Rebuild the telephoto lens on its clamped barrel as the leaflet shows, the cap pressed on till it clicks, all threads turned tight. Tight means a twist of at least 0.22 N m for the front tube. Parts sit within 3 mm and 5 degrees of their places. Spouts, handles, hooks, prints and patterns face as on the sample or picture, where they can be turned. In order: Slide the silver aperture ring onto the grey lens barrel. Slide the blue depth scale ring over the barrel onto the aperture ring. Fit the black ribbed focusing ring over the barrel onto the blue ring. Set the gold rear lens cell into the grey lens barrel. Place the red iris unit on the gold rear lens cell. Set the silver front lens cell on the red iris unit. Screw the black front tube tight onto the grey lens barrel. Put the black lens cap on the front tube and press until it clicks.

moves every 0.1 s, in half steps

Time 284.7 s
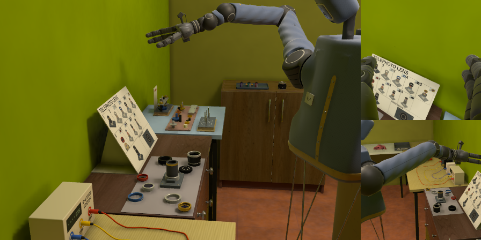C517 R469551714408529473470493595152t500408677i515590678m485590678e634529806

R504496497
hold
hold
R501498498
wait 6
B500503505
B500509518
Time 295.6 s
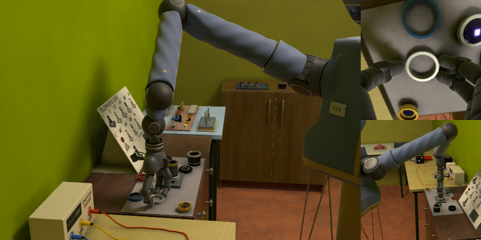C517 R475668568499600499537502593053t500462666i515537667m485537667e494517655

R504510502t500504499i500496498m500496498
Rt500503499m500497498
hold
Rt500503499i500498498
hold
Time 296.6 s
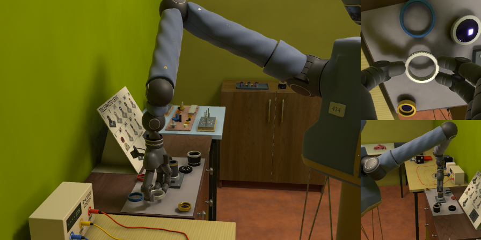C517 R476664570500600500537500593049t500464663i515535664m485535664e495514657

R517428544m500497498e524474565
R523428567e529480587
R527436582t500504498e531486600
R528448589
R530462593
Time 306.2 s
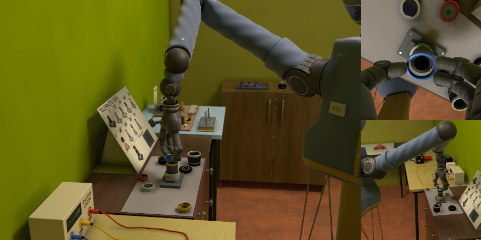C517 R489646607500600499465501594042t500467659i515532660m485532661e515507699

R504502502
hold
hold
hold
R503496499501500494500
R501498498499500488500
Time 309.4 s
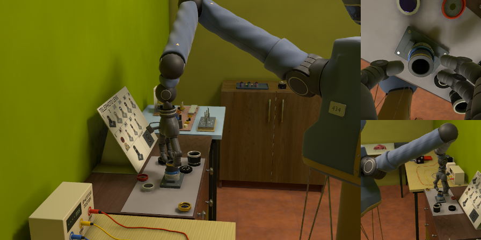C517 R489649608506600499466503594061t500459667i515542672m485542671e513510700

R494456544501514503500e531506560
R487478572501518503500t500498502
R482498591501520503500
R479516599501522503500t500500499
R480526597503522504500t500501499
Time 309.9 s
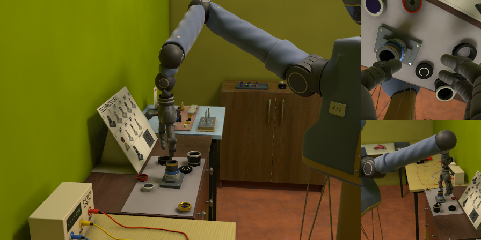C517 R485646626504600497481503598065t500455672i515543673m485543672e523519721

R482532591503520504500t500500499e532550567
R485536586503520504500e536518549
R487534576505522504500e532508535
R489532564505522504500e523516531
R492524545503518504500
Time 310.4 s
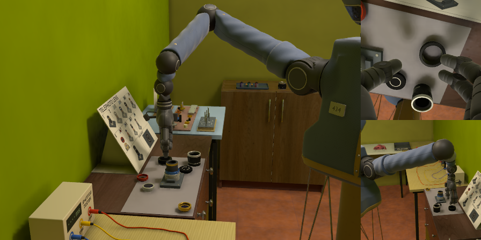C517 R482655647501600498500502600065t500455671i515543673m485543672e532526734

R496516527503512504500
R501508512504508502500
R501504503
hold
hold
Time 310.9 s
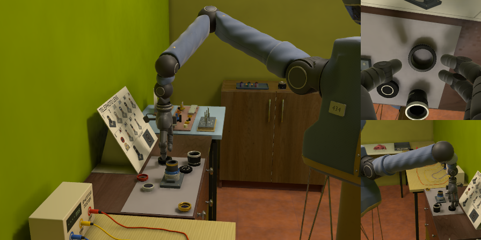C517 R481659651500600500507500600065t500455671i515543673m485543672e533528736

hold
hold
hold
R504496497
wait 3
R500504500499500502500
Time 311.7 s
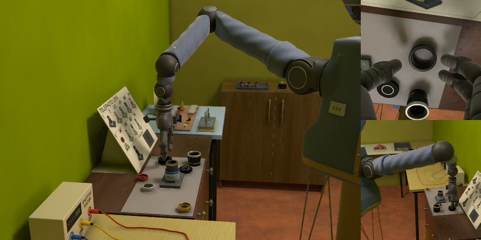C517 R481658651500600500507500600065t500455671i515543673m485543672e533528736

R499514502
R499524502
R500526500t500502497i500498497m500498497
R501524498t500504499i500498500m500497500
R503520499t500502498i500497495m500497495
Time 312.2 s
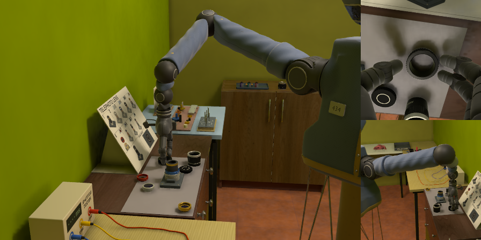C517 R480665651500600500507500600061t500458669i515541672m485541671e531532736

R503514499t500502499i500500499m500499500
R502510501t500502500i500499500m500498500
R502506501t500502497i500497495m500497495
R503504499t500502497i500499499m500500499
R503502499t500501500i500499500m500499500
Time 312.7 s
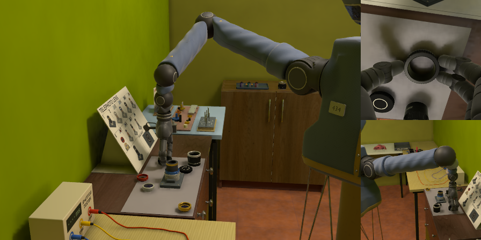C517 R480668651499600500507500600055t500461666i515538668m485538668e530534736

R503502499t500504499i500497500m500497500
Rt500504499
Rt500499497i500497493m500498493
Rt500498500i500502500m500502500
Rt500501500i500501502m500501502
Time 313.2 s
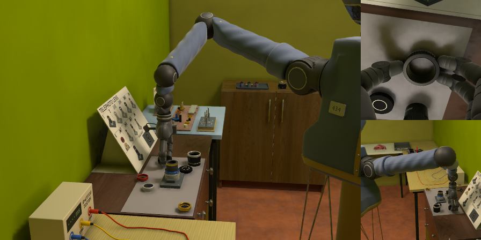C517 R480669651499600500507500600054t500461665i515537666m485537666e530535736

R503494499t500505500i500499503m500498503
R503486499t500506497i500496498m500495498
R504472497i500496497
R504454487
R508438470
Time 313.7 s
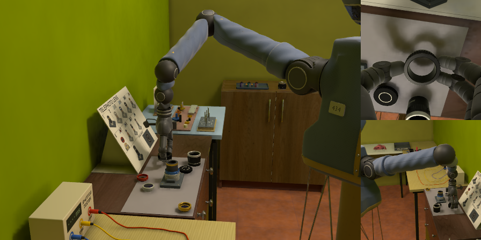C517 R480662650499600500507500600050t500464664i515536666m485536666e531532736

R516434443m500498499
R522436419
R522448409
R522460409
R523470407
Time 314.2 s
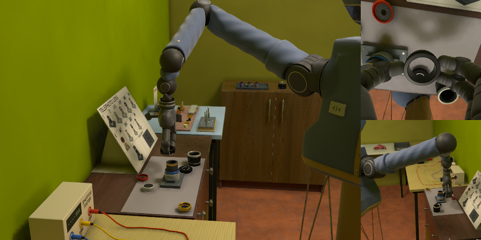C517 R485649629499600500507500600050t500464664i515536666m485536666e524520722

R526474401
R524482405
R522490419498498499500
R515496443
R512496461
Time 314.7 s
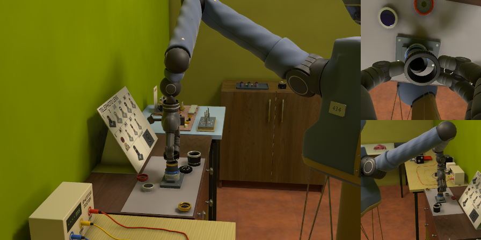C517 R488646608499600501506499600050t500464664i515536666m485536665e515507701

R508498479
hold
hold
R500502500
R501506498
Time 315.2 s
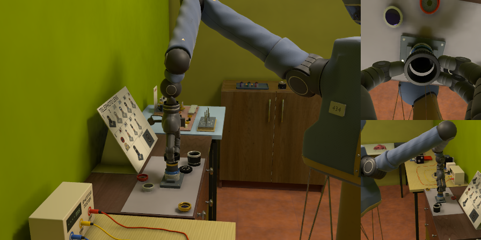C517 R489647606499600500506500600050t500464664i515536666m485536665e514507698

R501508498
R503508499
R504508500
R504508500
R503512499
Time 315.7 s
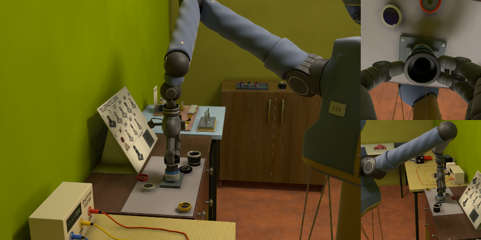C517 R489650606500600500506500600050t500464664i515536665m485536665e513508698

R501520498
R501522498
R503522499m500497499
R503516499m500496499
R503510499
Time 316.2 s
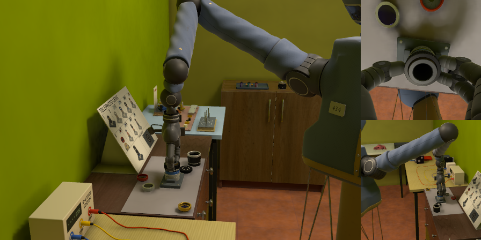C517 R489656606499600500506500600050t500464663i515537665m485537665e510510696

R503504499t500503499
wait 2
Ri500496499
Rt500502499i500497499m500497499
Rt500501500i500499500m500499500
R503496499t500499501i500501501m500501501
R503494499t500498503i500502504m500502504
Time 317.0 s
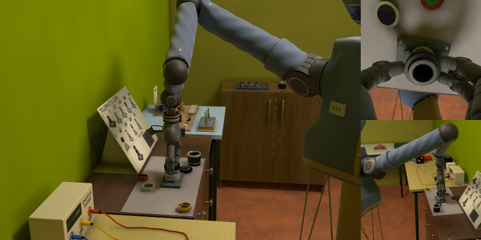C517 R489656606499600500506500600052t500463664i515538666m485538666e510511696

R503490499t500499503i500502504m500502504
R502480501t500499503
R503468499t500498503m500501501
R505460494t500497501i500501500
R508456484t500500498i500497494m500497494
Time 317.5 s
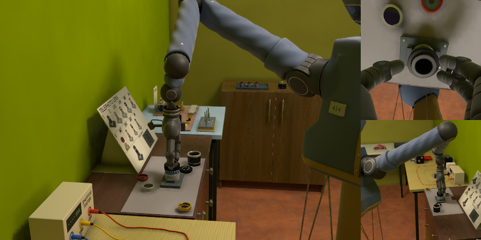C517 R489650605499600499506501600057t500460668i515540669m485540669e512508697

R512466461t500502494i500499498m500499498
R515478436t500503497i500500501m500500501
R521494417t500500498i500499496m500499496e475484419
R525502408t500500499i500500499m500500499e472490411
R527510404t500500502i500498499m500498499e471494404
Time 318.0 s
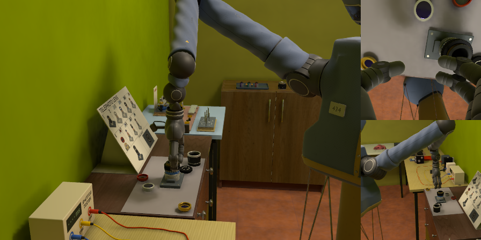C517 R493647586499600500506500600053t500462663i515538665m485538665e509501679

R527514404t500499500i500499498m500499498
R526520406t500500499i500500499m500499500
R525524408t500502499i500499499m500499499e465530416
R523528411t500501498i500500498m500500498e459550429
R522530419t500501500i500499500m500500499e467544431
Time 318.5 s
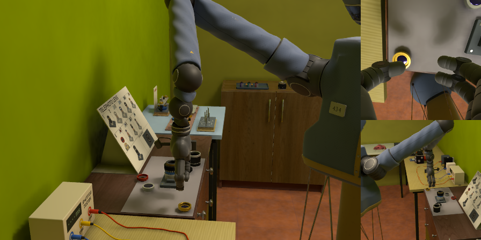C517 R498654562499600500506500600050t500463662i515536663m485536663e500504654

R519530434t500502499i500498499m500498499
R516526448t500499500i500500499m500500499
R511520468t500499499e483526476
R505512485t500499499e481534498
R502506496e481534511
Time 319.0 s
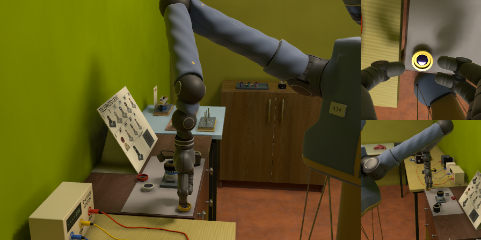C517 R500660552499600500507500600050t500463661i515536662m485536662e496510641

R503504499e485530513
hold
hold
hold
hold
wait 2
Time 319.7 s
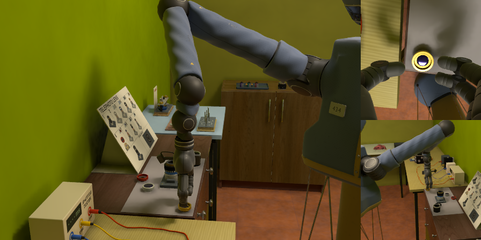C517 R500660552499600500506501600050t500463661i515536662m485536662e494513642

R502498501
R504500502
hold
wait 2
R503504499
R503512499
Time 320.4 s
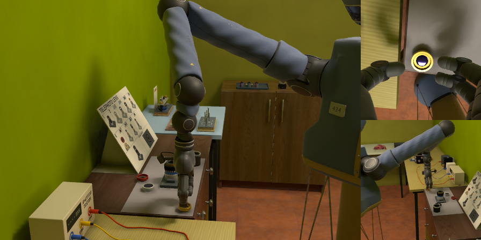C517 R500661552499600500506500600050t500463661i515536662m485536662e494514642

R503520499
R503524499t500500499i500500499m500500499
R502524501
R502520501t500501498i500501500m500501500
R502514501t500503499i500498500m500498500
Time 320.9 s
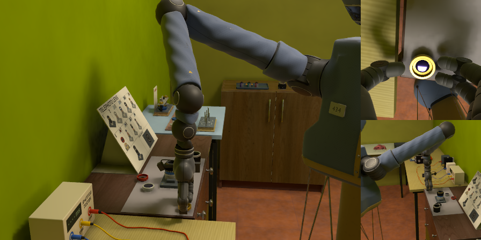C517 R500667552499600500507500600050t500463660i515536662m485536661e492517640

R504510500t500503499i500496499m500496499
R504506500t500501500i500498499m500499499
R503502499t500502500i500498499m500498499
R503500499t500503499i500496499m500495499
Ri500495499
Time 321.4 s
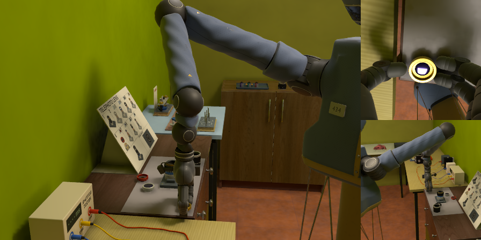C517 R500670552499600500507500600043t500467659i515532661m485532660e492518639

R503498499i500499500m500499500
Rt500503499i500499499m500499499
Rt500505499i500498499m500498499
Rt500506499i500496499m500497499
R503496499m500497499
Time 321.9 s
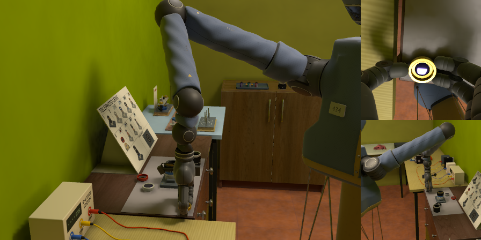C517 R500670552499600500507500600036t500471658i515530660m485529660e492518639

R503486499i500496499
R503474504m500496499e500496518
R500456513
R494442530t500504498
R488438556
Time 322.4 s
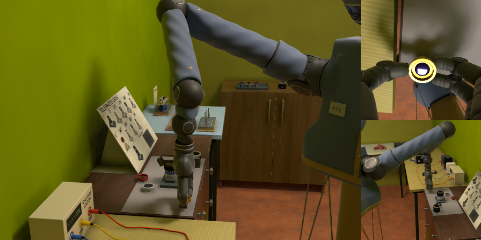C517 R499662555499600499506501600035t500471658i515529660m485529660e494514645

R484442579e518486604
R479450592e518498618
R478458596
R477466598
R478472600
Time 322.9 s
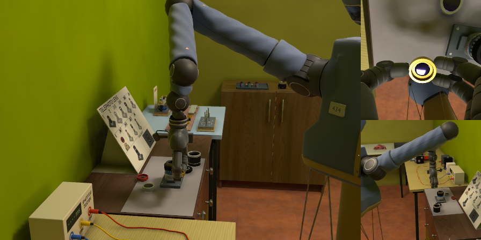C517 R494650579499600499506501600035t500471658i515529660m485529660e501512675

R478478600e526528615
R477482598
R481490584
R485496568
R491496547
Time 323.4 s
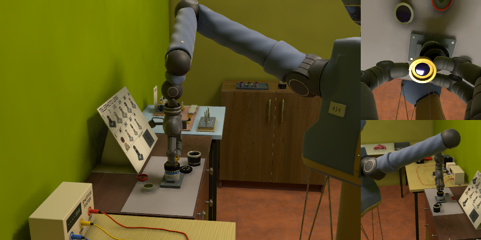C517 R490647602500600499506501600035t500471658i515529660m485529660e509519701

R494496530
R499498515
hold
hold
R503498499
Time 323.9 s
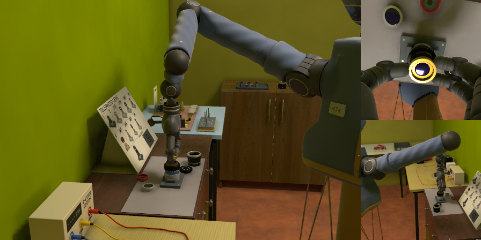C517 R489647606500600500506500600035t500471658i515529660m485529660e510521705

hold
hold
R502500501
R502504501
R503506499
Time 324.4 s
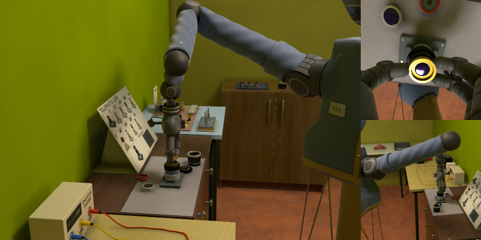C517 R489649607500600500506500600035t500471658i515529660m485529660e510521705

R503506499
R503506499
R503506499
R503506499
R502506501
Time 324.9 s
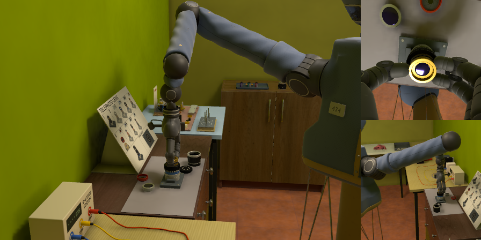C517 R489651606500600500506500600035t500471658i515529660m485529660e509522704

R502504501
R503504499
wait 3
Rt500503499i500497499m500497499
Rt500501500i500499500m500499500
R503496499t500499500i500501500m500501500
R502492501
